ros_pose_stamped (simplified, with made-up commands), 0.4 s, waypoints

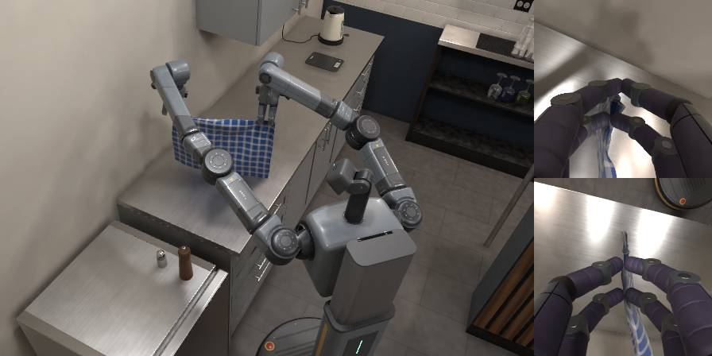R 699 72 1250, 1 1 -100, -86 52 -1, 0, tips 22 -8 177, 22 11 177, -22 10 177, -22 -7 177. L 860 448 1250, 37 10 -92, 86 -41 30, 0, tips 22 4 177, 22 -8 178, -22 -25 173, -22 -6 170. Camera -801 678 2449, 67 -28 -69, -33 -94 7
right_pose: {position: {x: 0.6994, y: 0.0718, z: 1.2502}, orientation: {x: -0.491, y: 0.871, z: 0.000, w: 0.008}}
right_gripper: {position: 0.0000}
right_thumb: {thumb_x: 0.0221, thumb_y: -0.0078, thumb_z: 0.1767}
right_index: {index_x: 0.0221, index_y: 0.0106, index_z: 0.1769}
right_middle: {middle_x: -0.0221, middle_y: 0.0103, middle_z: 0.1774}
right_ring: {ring_x: -0.0221, ring_y: -0.0071, ring_z: 0.1773}
left_pose: {position: {x: 0.8600, y: 0.4477, z: 1.2504}, orientation: {x: 0.819, y: 0.540, z: 0.185, w: 0.061}}
left_gripper: {position: 0.0000}
left_thumb: {thumb_x: 0.0224, thumb_y: 0.0040, thumb_z: 0.1766}
left_index: {index_x: 0.0221, index_y: -0.0079, index_z: 0.1780}
left_middle: {middle_x: -0.0221, middle_y: -0.0248, middle_z: 0.1728}
left_ring: {ring_x: -0.0221, ring_y: -0.0063, ring_z: 0.1700}

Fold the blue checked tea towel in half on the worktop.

right_pose: {position: {x: 0.7532, y: 0.0784, z: 1.2495}, orientation: {x: -0.602, y: 0.795, z: -0.017, w: 0.073}}
right_thumb: {thumb_x: 0.0220, thumb_y: 0.0233, thumb_z: 0.1588}
right_index: {index_x: 0.0221, index_y: -0.0335, index_z: 0.1490}
right_middle: {middle_x: -0.0221, middle_y: -0.0336, middle_z: 0.1486}
right_ring: {ring_x: -0.0221, ring_y: 0.0375, ring_z: 0.1476}
left_pose: {position: {x: 0.8096, y: 0.4830, z: 1.2517}, orientation: {x: 0.749, y: 0.650, z: 0.119, w: 0.047}}
left_thumb: {thumb_x: 0.0223, thumb_y: -0.0268, thumb_z: 0.1577}
left_index: {index_x: 0.0221, index_y: 0.0379, index_z: 0.1463}
left_middle: {middle_x: -0.0221, middle_y: 0.0050, middle_z: 0.1599}
left_ring: {ring_x: -0.0221, ring_y: -0.0319, ring_z: 0.1510}
